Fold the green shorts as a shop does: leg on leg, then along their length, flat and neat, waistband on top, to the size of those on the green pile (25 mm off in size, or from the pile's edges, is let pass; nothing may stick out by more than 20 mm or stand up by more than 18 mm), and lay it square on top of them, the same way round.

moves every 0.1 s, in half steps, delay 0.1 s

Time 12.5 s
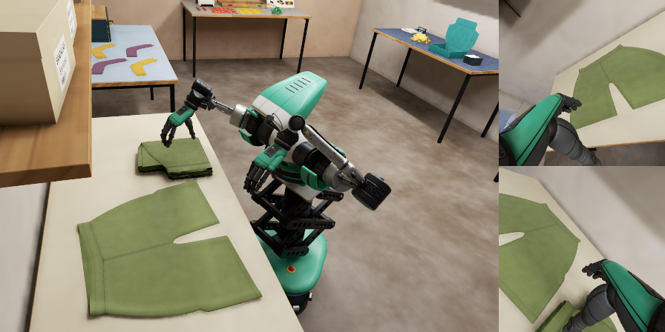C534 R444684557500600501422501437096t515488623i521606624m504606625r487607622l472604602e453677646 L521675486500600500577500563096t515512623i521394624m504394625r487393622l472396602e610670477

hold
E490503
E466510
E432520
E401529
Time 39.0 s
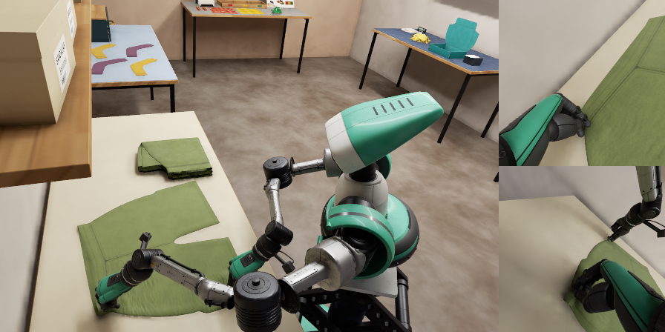C534 R512729420500600500408500460000t519545622i526556626m506551623r490543556l478542551e539685516 L424731405500600500599500513000t515444621i524450625m505461620r491460561l480461556e516659361

Lt500513503i499500500m501489505r499499499l500499499
Lr500499502l500499502
Li500500501r500499504l500500504
Lt501490494i497511496m499499500l500500502
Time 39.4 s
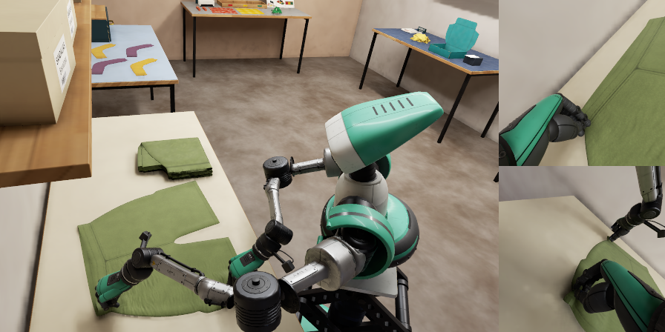C534 R512729420500600500408500460000t519545622i526556626m506551623r490543556l478542551e539685516 L424730405500600500599500513000t515447622i525448626m505459620r490460560l479460554e516659361

Lt502484491i497514495m499501499r500499497l500499498
Lt501488493i497511496m499500500r500500497l501499498
Lt501492495i497508497m499499501r500500497l501499498
Lt500506502i499499500m500494503r500499497l500499498
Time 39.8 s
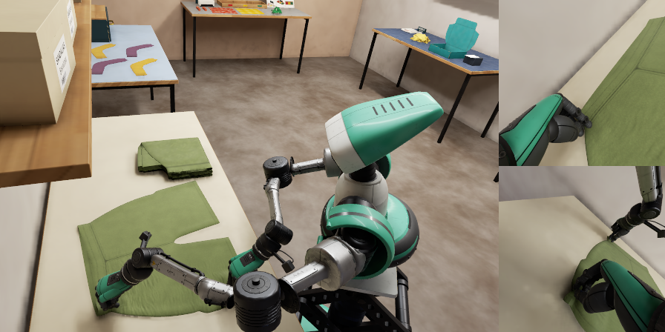C534 R512729420500600500408500460000t519545622i526556626m506551623r490543556l478542551e539685516 L424730405500600500599500513000t514442618i526453625m504459620r490459560l479460555e516659361

Lt500511504i500497501m500492504r500499497
Lt499512505i500497501l500500498
Lt498510504i501499500r500499500l501500500
L500496500500504500500t497511504i500499500m499492504r500500502l501501501
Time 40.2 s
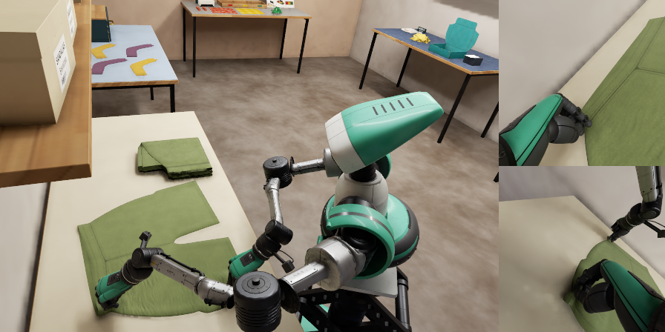C534 R512729420500600500408500460000t519545622i526556626m506551623r490543556l478542551e539685516 L424730405500600500599500513000t516445619i526450626m505458620r490458557l478459553e516659361

L498492500500510502500t497512504i501498501m499491505l501502503
L498488498498514502500t497520504i501492502m499486505r500502506l500501505
L498486498498516502500t496518504i503491502r500501504
L498484500498518502500t496521504i502490502m500486504l500500503
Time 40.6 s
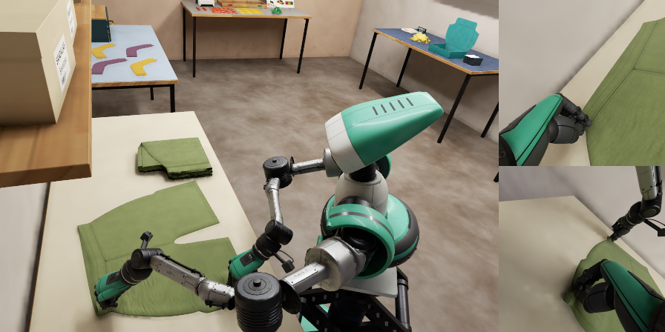C534 R512729420500600500408500460000t519545622i526556626m506551623r490543556l478542551e539685516 L423729405499600500600501507000t516447619i527449626m504455621r490459560l479461555e517659360

L496484500498520502500t497511502i500495500m500492501r500500502l500500502
L496484498498522502500t500508501i499495500m501493500
L496486498498524502500t501503500i498498499m501497500r500500502
L496486498498526502500t501506500i498495499m501495500r500500502l500500501
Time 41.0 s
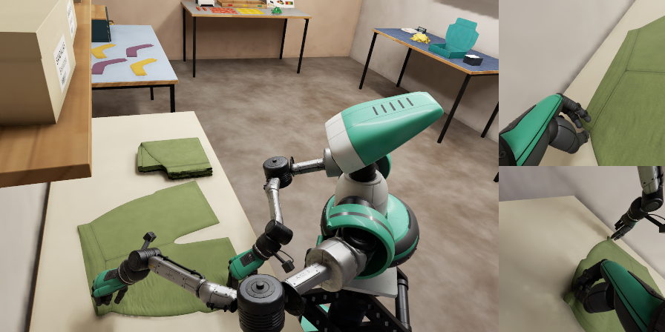C534 R512729420500600500408500460000t519545622i526556626m506551623r490543556l478542551e539685516 L423726405498600499600502492011t512466623i528440627m504441625r490460564l479460559e518658358

L494488499498528502500t501503500i498498499m501498500
L494492499498528502500t501505500i498494499m501494500
L494496501498528502500t501502501i499497500m501497500
L496498500498530502500t501506501i499494500m500493500
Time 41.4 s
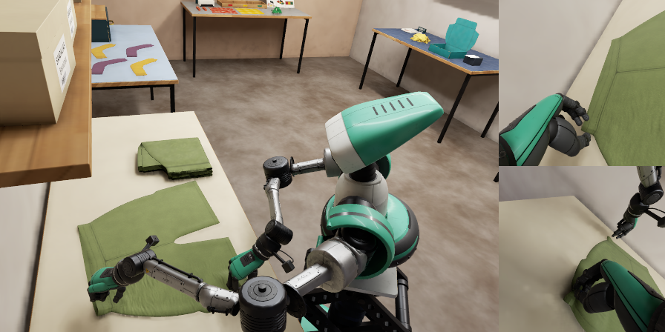C534 R512729420500600500408500460000t519545622i526556626m506551623r490543556l478542551e539685516 L421723405496600498596503472021t514471623i525436626m506436625r490460566l478461560e519659357

L496500500496530502500t501502500i500497500m500497500
L494500499496530502500t501506500i499494499m500494500
L494500501496530502500t501501500i499498499m501498500
L494502501496528502500t500506500i499495500m500495500e495504508
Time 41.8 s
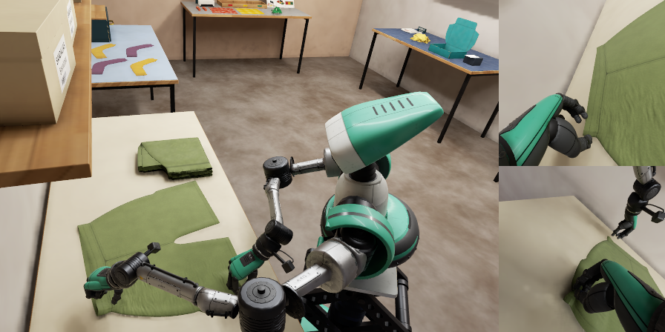C534 R512729420500600500408500460000t519545622i526556626m506551623r490543556l478542551e539685516 L420723404494600497587504452031t515476624i524430626m506430625r490460566l478461560e519660358

L494502501496528502500t500502500i500499500m500499500
L494502501498528500500t500507500i500494500m500494500
L496504500498526500500t500501500i500499500m500499500
L494504501496524502500t500506500i500494500m500494500
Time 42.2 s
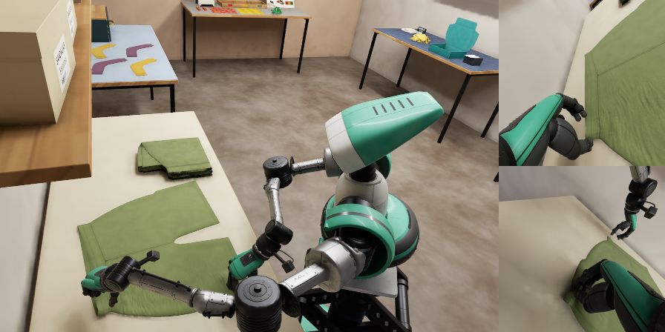C534 R512729420500600500408500460000t519545622i526556626m506551623r490543556l478542551e539685516 L418724405492600496575504434040t515480624i524426625m506426625r490460566l478460560e517662360

L496504500496522502500t500501500i500499500m500499500
L496504500496520500500t500507500i500494500m500494500
L496504500498518500500t500501500i500499500m500499500
L498506500498514500500t500506500i500494500m500494500
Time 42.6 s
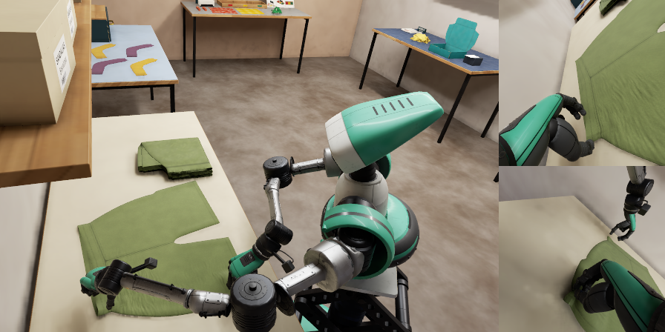C534 R512729420500600500408500460000t519545622i526556626m506551623r490543556l478542551e539685516 L417725405490599495564503424047t515484624i524422625m506422625r490460566l478460560e515664364

L498504500498512500500i500496500m500496500
L498502500498508500500
L500500502500504500500
hold
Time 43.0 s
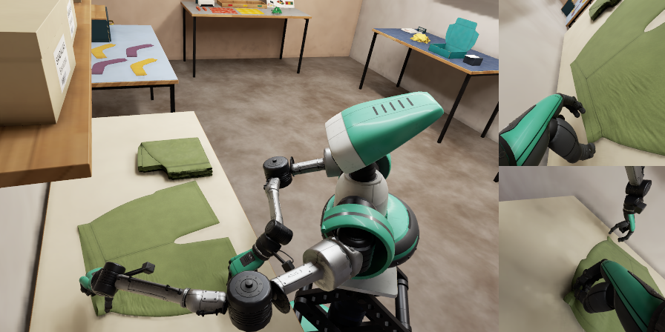C534 R512729420500600500408500460000t519545622i526556626m506551623r490543556l478542551e539685516 L416726405489599495556501417059t515490624i524416625m506416625r490460566l478461560e513666366

hold
hold
hold
L500502498
L500506498
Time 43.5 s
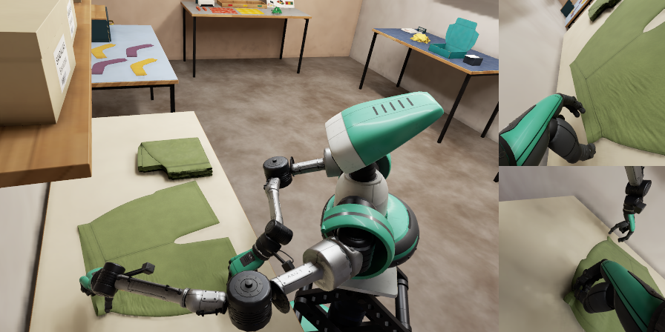C534 R512729420500600500408500460000t519545622i526556626m506551623r490543556l478542551e539685516 L416726405489599495555502417059t515490624i524416625m506416625r490460566l478460560e513666366

L500510498
L500512498
L502514498
L502516498
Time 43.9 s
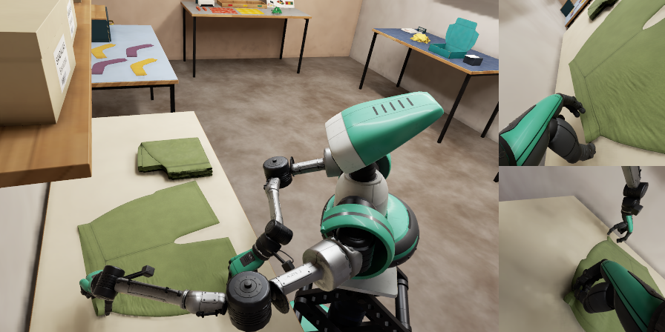C534 R512729420500600500408500460000t519545622i526556626m506551623r490543556l478542551e539685516 L416728404489599495555502417059t515490624i524416625m506416625r490460566l478460560e513667367

L502516498
L500516498
L500514498
L502512500
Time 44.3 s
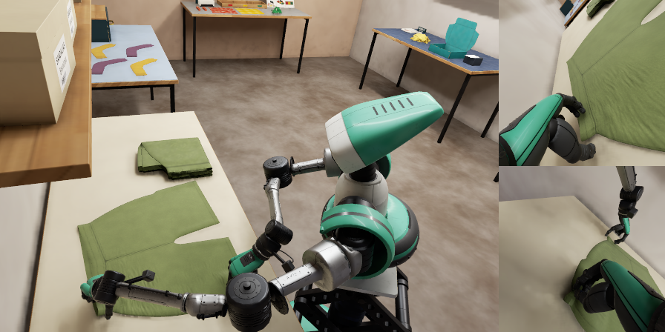C534 R512729420500600500408500460000t519545622i526556626m506551623r490543556l478542551e539685516 L416732404489599495555502417059t515490624i524416625m506416625r490460566l478461560e513668367

L502510500
L502508498
hold
hold
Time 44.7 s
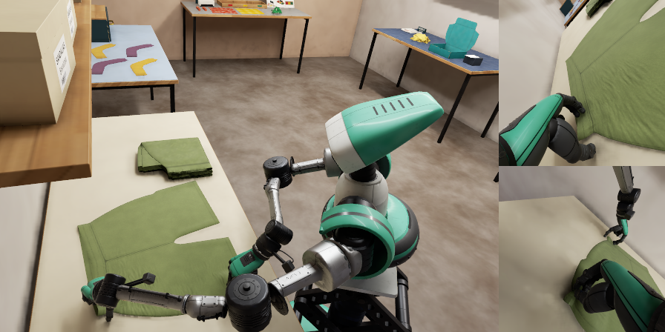C534 R512729420500600500408500460000t519545622i526556626m506551623r490543556l478542551e539685516 L417734404489599495555502417060t515490624i524416625m506416625r490460566l478460560e513669367

L500502500498500500500
hold
hold
L500502502t500498500i500502500m500502500
L498502502t501493500i500503500m500503500
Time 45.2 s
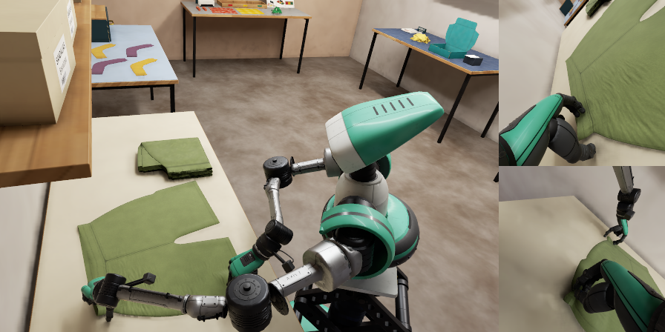C534 R512729420500600500408500460000t519545622i526556626m506551623r490543556l478542551e539685516 L417734404489599495555502417060t515490624i524416625m506416625r490460566l478460560e513669367

L498502504t500496500m500502500
L498502504t501493500i500504500m500503500
L498502502t501482497i499510499m500509498r500500497l501500498
L498502502t500498500i500504500m500505500r499500500l501500500
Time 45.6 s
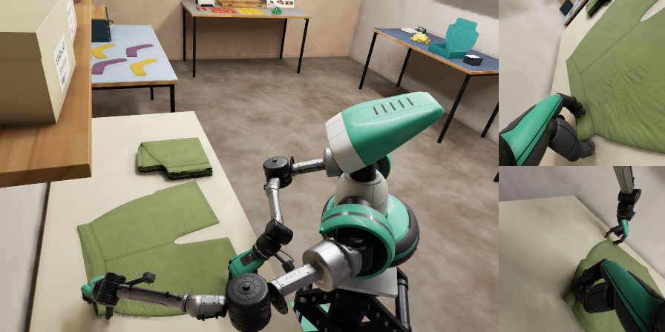C534 R512729420500600500408500460000t519545622i526556626m506551623r490543556l478542551e539685516 L416734404489599495555502417053t515486624i523418625m506418625r490460566l478460560e513669368

L498502502t500496500i500504500m500504500r499500500l500500499
L498502502t500492499i500507500m500505500r500500498l500500498
L498502502t501482496i500510499m500509498
L498502502t502480494i499512498m500511497r500500497l501500497
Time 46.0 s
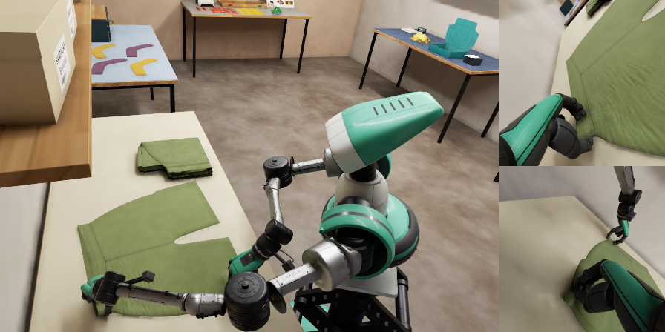C534 R512729420500600500408500460000t519545622i526556626m506551623r490543556l478542551e539685516 L416734405489599495555502417036t515476624i523424625m506425625r490460565l479460558e512670369

L498504502t501486496i499512498m500509498r500500497
L498502502t500496500i500507499m500504500l501499498
L498502504t499504502i500503500m500500501r500500497l500500498e497494506
L498502502t499506503i501501501l500500498
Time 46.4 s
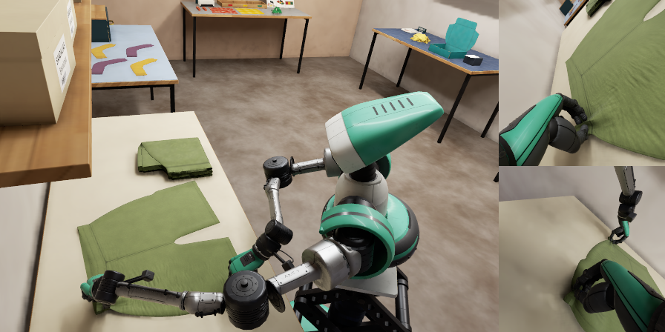C534 R512729420500600500408500460000t519545622i526556626m506551623r490543556l478542551e539685516 L415734406489599495555502417007t517458619i523435623m506436622r490460561l479460555e512670370

L498500502t499507502i501499501m500498501r499500500l501500500
L498502502t499510503i501496502m500497502r500500502l500500503
L498502502t499512503i501495502m500496502r500499505l500501503
Lt499510502i500494501
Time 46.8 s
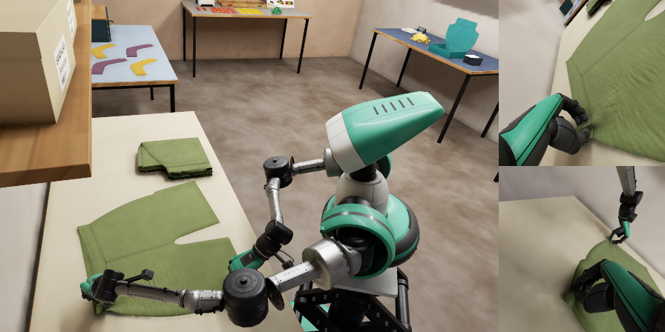C534 R512729420500600500408500460000t519545622i526556626m506551623r490543556l478542551e539685516 L415734406489599494555501417016t516466622i523437624m506434624r490460560l479460555e511669371

Lt500508501i500494501r500500504l500500502
Lt500506501i500494501l500500502
Li501495501
Li501495501l500500502
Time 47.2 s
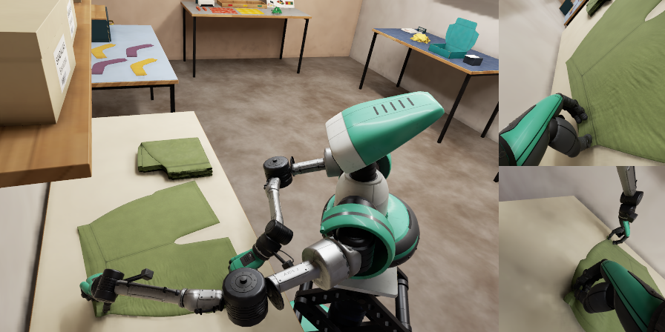C534 R512729420500600500408500460000t519545622i526556626m506551623r490543556l478542551e539685516 L415734406489599494555502417028t515475624i523433625m506432625r490460566l478461558e511669371

Li501495501
L500504502t501500500i501498501m500501500
L500506502
Lt500497499i500499500
L500506504t501488497i499504499m500505498r500500498l501500498
Lt502480495i499508498m500508497r500500497
L498506502t503472490i499513496m499513495l501500497
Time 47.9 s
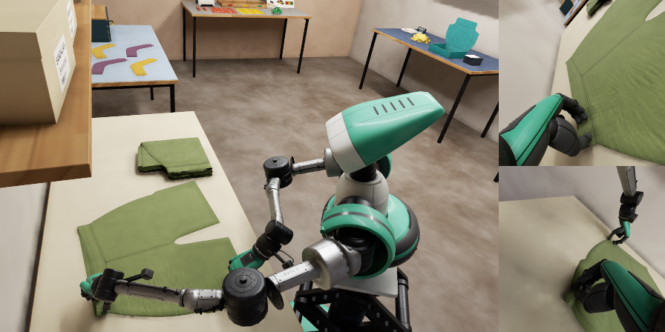C534 R512729420500600500408500460000t519545622i526556626m506551623r490543556l478542551e539685516 L414734407489599494555502417024t515472624i523434625m506433625r490460565l478461559e511669371

Lt504471487i499515495m499514494r500500497
L500504500t502481491i499512496m499511496r500500497l501500498
Lt502485493m500509497l501500498
L500504500t501487494i498510497r500500497l500500498
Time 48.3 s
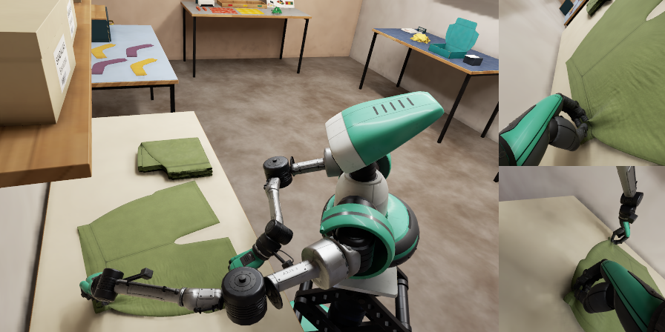C534 R512729420500600500408500460000t519545622i526556626m506551623r490543556l478542551e539685516 L414734407489599495555502417000t517455619i523441623m505442622r490460561l479461556e510669372

L500504502t501488495m500508497l500500498
Lt501489496i499509498m500507498r500499497l500500498
Lt501491497i499508498l500499498
Lt501489496i499509498l500499498
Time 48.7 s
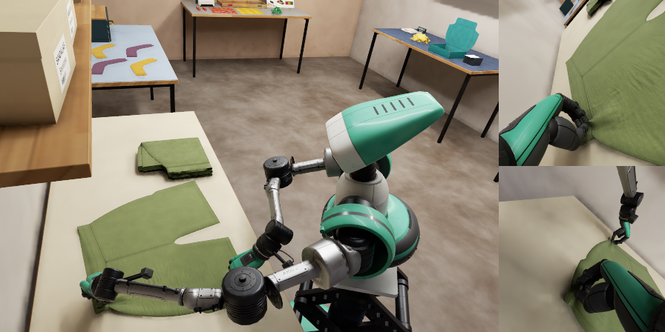C534 R512729420500600500408500460000t519545622i526556626m506551623r490543556l478542551e539685516 L414734407489599495555502417000t517455620i523441624m506442623r491460558l479461553e510669372

L500506500i499509497m500508497r499499499
L498506502t501486494i499510496m500509496r499499499l500499499
Lt501484493i499512496m499510496
Lr500499499l500499499
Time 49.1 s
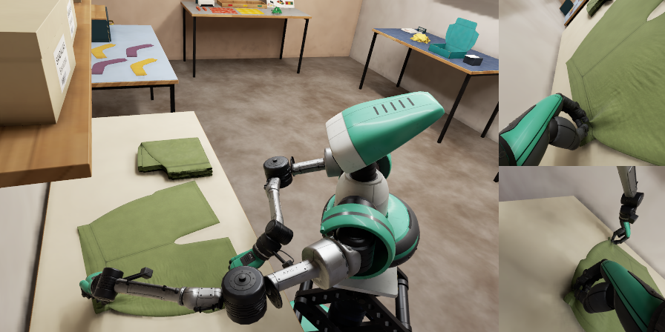C534 R512729420500600500408500460000t519545622i526556626m506551623r490543556l478542551e539685516 L414734408489599495555502417000t517456621i523442624m507443624r490459557l478459552e510669372

Lt502481491i498513495m499511494r500498499
Lt503475487i497516493m499514492
L500506502t503472484i496517492m499516491
Lt504469481i496519491m500517490
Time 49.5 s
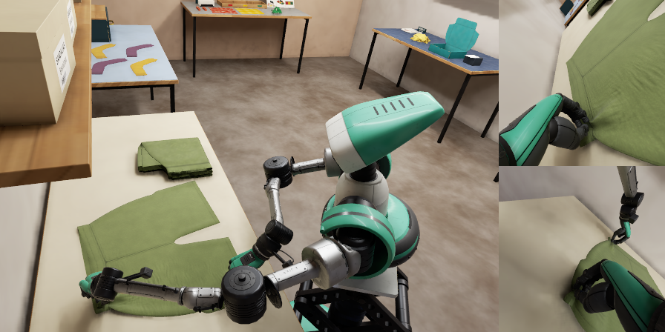C534 R512729420500600500408500460000t519545622i526556626m506551623r490543556l478542551e539685516 L414734408489599495556502417000t517455621i524443624m504446623r490457556l478458551e510669373

L500506502t504469481i496520491m500515492
Lt504468480
Li494520491m500515492
Lt504468480i495521491
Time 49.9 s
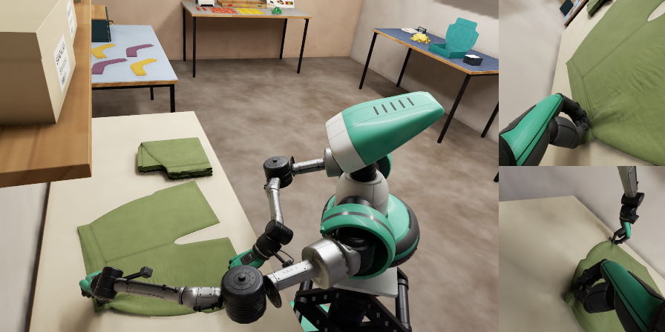C534 R512729420500600500408500460000t519545622i526556626m506551623r490543556l478542551e539685516 L414734408489599495555502417000t517454621i524443625m506447622r490457556l478458551e510669373

Lm499516491
Lt503468480m500513492
hold
Lm500511494
Lt502468479i489520491
hold
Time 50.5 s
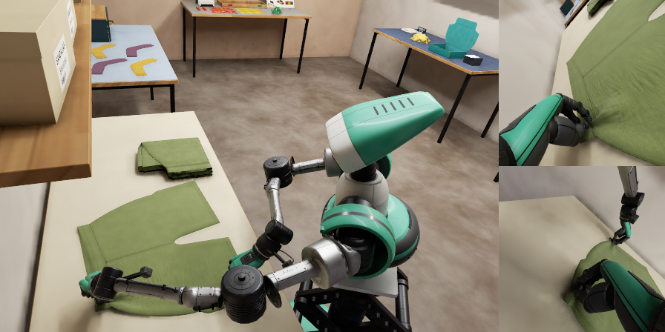C534 R512729420500600500408500460000t519545622i526556626m506551623r490543556l478542551e539685516 L413734408489599495556502417000t519451621i531444625m505454620r490457556l478458551e510669373

Li490522490
Li493525489
hold
R498498500 L500506500i494526488
R498494502 L500504500
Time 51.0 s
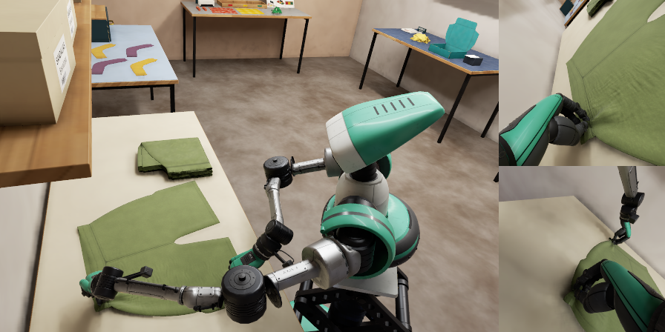C534 R512729420500600500408500460000t519545622i526556626m506551623r490543556l478542551e539685516 L414734408489599495555502417000t518450621i525441626m505455620r490457556l478458551e510669373

R498490502 L500498500
R498488504 L500494502
R498484504 L500488504
R498484504 L500484504
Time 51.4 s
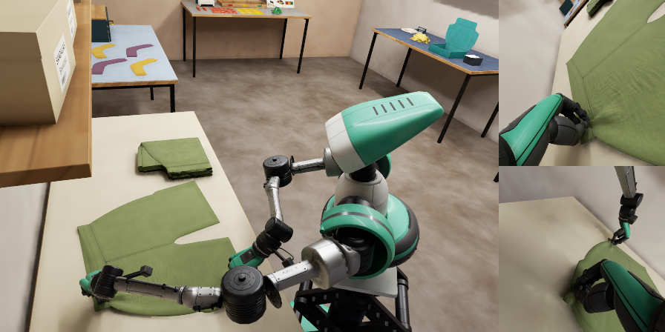C534 R511727421500600500408500460000t519545622i526556626m506551623r490543556l478542551e539684516 L414733408489599494555501417000t518450621i525441626m505455620r490457556l478458551e510669372

R498482504t503536477 L500480502
R499482506 L500480502
R497482506 L500482504
R497484506e495484506 L500484504
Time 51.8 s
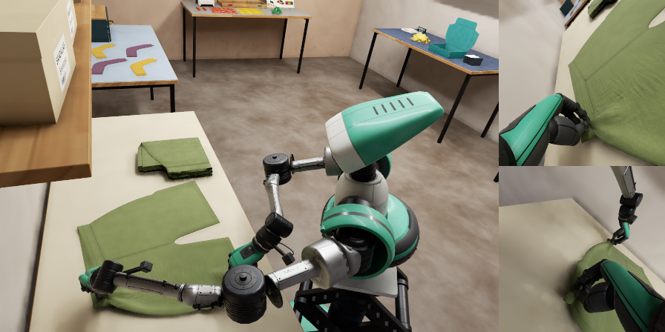C534 R511723422500600500408500460000t519545622i526556626m506551623r490543556l478542551e538682517 L414729409489599494555501417000t518450621i525441626m505455620r490457556l478458551e510667372

R499484506e493478507 L500484504
R498486504e492476505 L500484502
R498486502e496480504 L500486502
R500490502 L500488502
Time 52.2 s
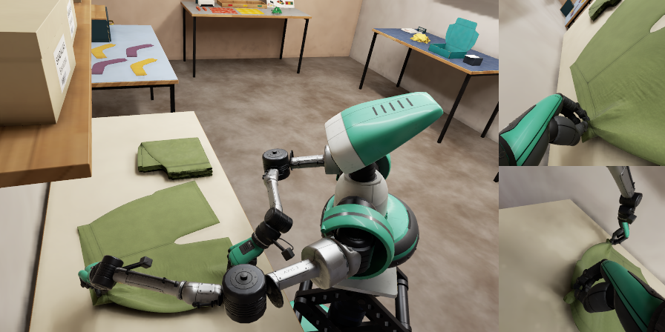C534 R510720423500600500408500460000t519545622i526556626m506551623r490543556l478542551e537678518 L414726409489599494555501417000t518450621i525441626m505455620r490457556l478458551e510666371

R500492502
hold
hold
hold
hold
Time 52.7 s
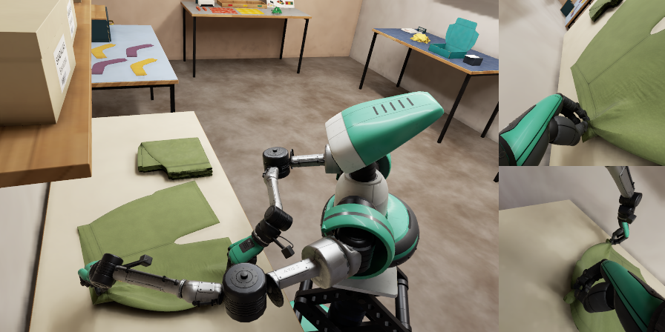C534 R510718423500600500408500460000t519545622i526556626m506551623r490543556l478542551e537677519 L414725410489599494555501417000t518450621i525441626m505455620r490457556l478458551e510665371

R500492504e498490504 L502494502
R499484506498500498500e497480510 L502492504498502502500
R497480510e495476514 L501490506496504502500
R497476512496502498500e497476516 L501490506496504502500
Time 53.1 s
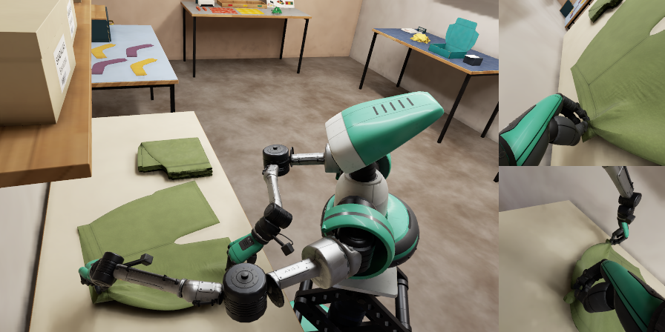C534 R510716424501600499408500460000t519545622i526556626m506551623r490543556l478542551e536675520 L414724410488599493554501416000t518450621i525441626m505455620r490457556l478458551e511665371

R495474514496502498500 L501488506496502502500
R495470514496502496500 L501486506496502502500
R495470516496502496500 L501486508496504502500
R494468519494504497500 L499484508494504504500
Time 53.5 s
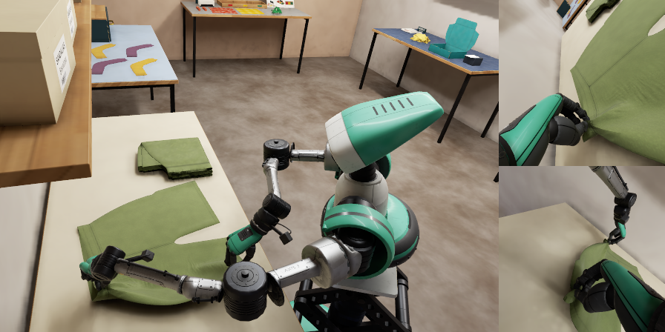C534 R509711427503600496408501462000t519545622i526556626m506551623r490543556l478542551e536671523 L414721412486599491553500415000t518450621i525441626m505455620r490457556l478458551e510664371

R492466521494504497500 L499484510494504504500
R492464523496502496500 L501484510494504503500
R492464523496502496500 L499484510494504503500
R492464525494504497500 L499484512494504503500
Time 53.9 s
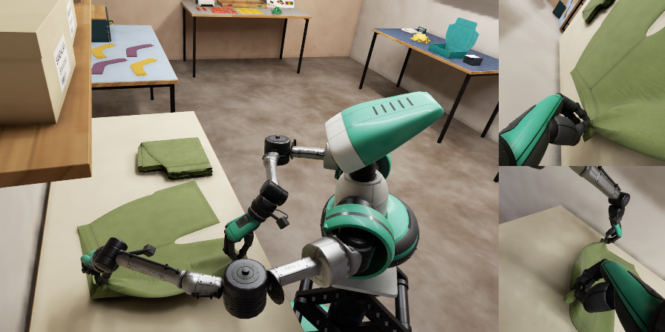C534 R507703431505600492407501464000t519545622i526556626m506551623r490543556l478542551e537669528 L413718413483598487550497413000t518450620i525441626m505455620r490457556l478458551e510662371

R492464525494504497500 L499484512494504503500
R490464525494502497500 L499484512494504503500e499484506
R488466527494502497500 L499484512494504503500
R490468527494502497500 L499484514494502503500
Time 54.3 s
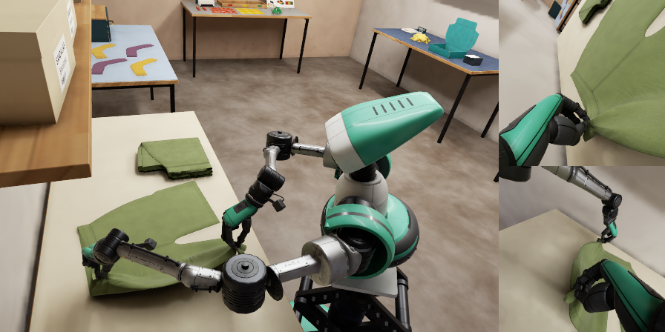C534 R505696437507599487406502466000t519545622i526556626m506551623r490543556l478542551e538667533 L413715416481597484548495412000t518450620i525441626m505455620r490457556l478458551e509660372

R490468527494502497500 L499486512494502503500
R490470527496502496500 L499488512494502501500
R490474525496502496500 L497488510494502501500
R490474523496504498500 L497488510494502503500
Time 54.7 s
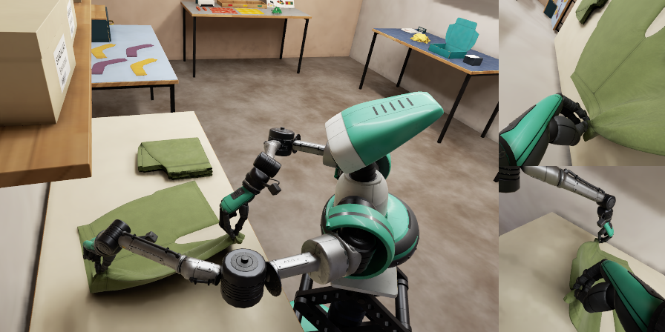C534 R503689442509598482406503467000t519545622i526556626m506551623r490543556l478542551e540666538 L412712418480596480546491412000t518450620i525441626m505455620r490457556l478458551e509657374

R492478523496502498500 L499490510
R494480521496502498500 L501492510496502500500
R495482516496502496500 L499492508496502500500
R495484514 L499492506496500500500
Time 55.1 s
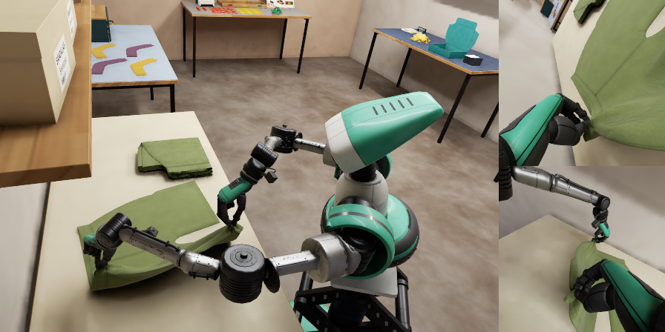C534 R501685446510597479405503468000t519545622i526556626m506551623r490543556l478542551e542665542 L412710420479595477546489412000t518450620i525441626m505455620r490457556l478458551e508656376

L500496502498500500500
L500498500
hold
hold
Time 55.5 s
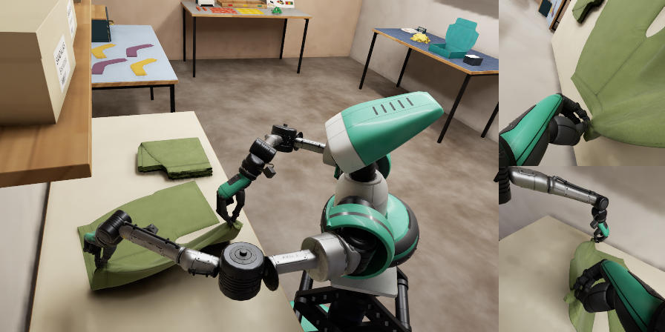C534 R501683448511597478405504469000t519545622i526556626m506551623r490543556l478542551e542665543 L412710421478595476545488412000t518450620i525441626m505455620r490457556l478458551e507656377

hold
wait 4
B502497501
B506491504
B511483508
